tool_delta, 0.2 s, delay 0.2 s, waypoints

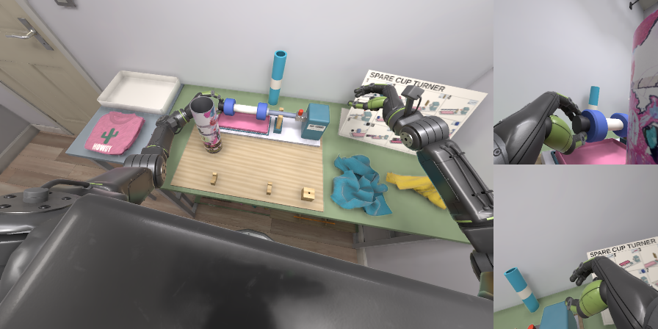R 349 408 458, -58 55 60, 61 -19 77, 29, tips 15 25 125, 24 68 126, 6 69 125, -10 41 66, -21 39 59. L -113 536 558, 95 30 10, -13 65 -75, 30, tips 17 -25 124, 24 -71 126, 6 -69 125, -10 -43 56, -22 -42 51. Base. Head 14 62. Camera 1399, 0 88 47, 100 0 0

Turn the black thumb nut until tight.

R500500500500500500499t501500499m500500500l500500500 L500500500500500501487t500501500i500499500m499499500r500500500l501501501 B500500500 E500499
